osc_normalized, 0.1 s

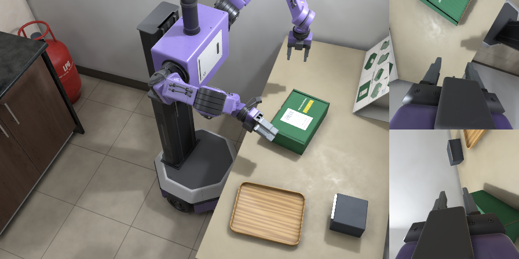R 481 -139 953, 96 -14 -24, -24 1 -97, 40. L 412 264 1000, 1 0 -100, -96 -30 -1, 60. Base. Camera 786 -1059 2251, -36 49 -79, 86 51 -7

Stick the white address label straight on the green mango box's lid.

done
